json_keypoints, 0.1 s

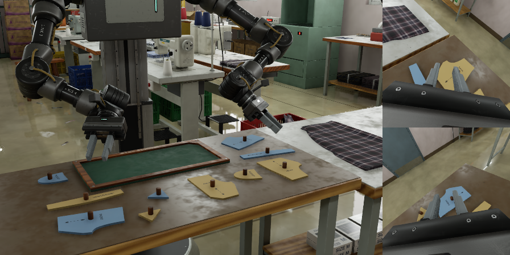R 642 -243 153, 77 -39 -50, -46 -89 -2, 32. L 521 374 119, 56 55 -62, 72 -70 3, 32. Camera 1723 -382 563, -89 33 -30, 35 94 -1
{"right": {"points": [549.2, -195.6, 213.8, 653.4, -219.6, 153.7, 629.6, -265.4, 152.9]}, "left": {"points": [453.7, 308.7, 193.7, 539.5, 356.3, 120.0, 502.4, 392.3, 118.2]}}

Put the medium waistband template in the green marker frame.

{"right": {"points": [557.5, -181.4, 204.9, 653.7, -222.4, 140.7, 622.4, -263.2, 140.4]}, "left": {"points": [422.5, 292.2, 181.2, 497.1, 349.7, 102.5, 455.4, 380.1, 102.2]}}
